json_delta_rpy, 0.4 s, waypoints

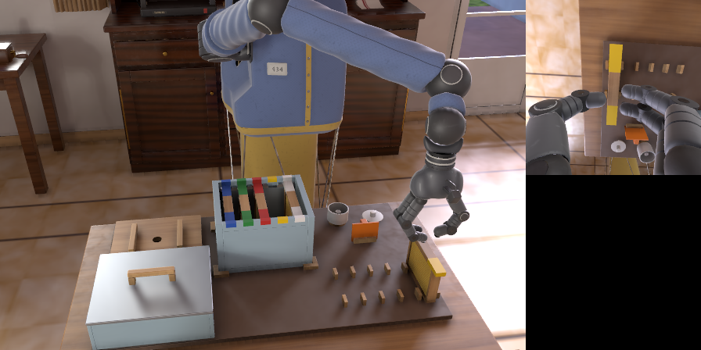R 917 189 151, 8 0 -100, 1 -100 0, 21, tips 0 -22 158, 15 21 160, -15 21 160. Base. Camera 1803 -280 893, -84 9 -53, 11 99 -1

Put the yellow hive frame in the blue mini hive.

{"arm": {"position": {"x": 2.4, "y": -0.5, "z": -30.8}, "rotation": {"roll": -0.1, "pitch": 4.6, "yaw": 0.0}, "thumb": {"thumb_x": 0.0, "thumb_y": 0.1, "thumb_z": 0.0}, "index": {"index_x": 0.0, "index_y": 0.1, "index_z": -0.1}, "middle": {"middle_x": 0.0, "middle_y": -0.3, "middle_z": -0.1}}, "base": {"forward": 0.0, "left": 0.1, "turn_left": 0.0}}
